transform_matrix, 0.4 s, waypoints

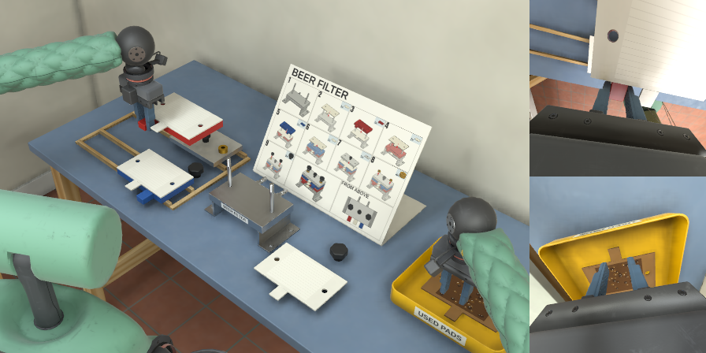R 547 -583 74, 4 0 -100, 41 91 1, 34. L 753 199 199, 0 1 -100, -42 -91 0, 25. Camera -460 -528 1145, 73 26 -63, 32 -95 -1
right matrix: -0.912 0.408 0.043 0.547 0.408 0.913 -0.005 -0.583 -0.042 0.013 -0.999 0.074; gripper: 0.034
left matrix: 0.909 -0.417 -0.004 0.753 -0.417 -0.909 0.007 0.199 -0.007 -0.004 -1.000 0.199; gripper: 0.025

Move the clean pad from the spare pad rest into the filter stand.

right matrix: -0.913 0.407 0.027 0.519 0.407 0.913 -0.002 -0.431 -0.025 0.009 -1.000 0.078; gripper: 0.037
left matrix: 0.909 -0.418 -0.002 0.753 -0.418 -0.909 0.001 0.199 -0.002 0.000 -1.000 0.200; gripper: 0.013
